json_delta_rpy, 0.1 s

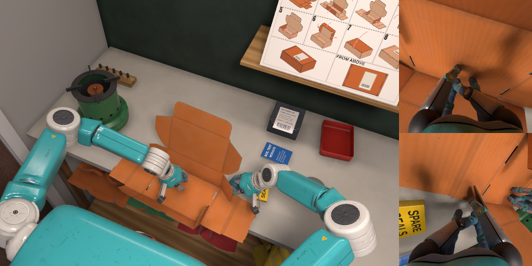R 486 -140 896, 3 50 -86, 36 80 48, 0, tips 0 21 111, 17 0 130, 0 25 130, -18 0 131. L 434 55 882, 27 -20 -94, -76 55 -33, 0, tips 0 -21 113, 18 0 131, 0 -24 129, -19 0 130. Base. Camera -75 -228 1945, 56 23 -80, 39 -92 1

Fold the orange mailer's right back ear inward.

{"right": {"position": {"x": -7.7, "y": 5.6, "z": 3.1}, "rotation": {"roll": -0.1, "pitch": 1.4, "yaw": -3.5}}, "left": {"thumb": {"thumb_x": 0.0, "thumb_y": 1.1, "thumb_z": 0.5}}}
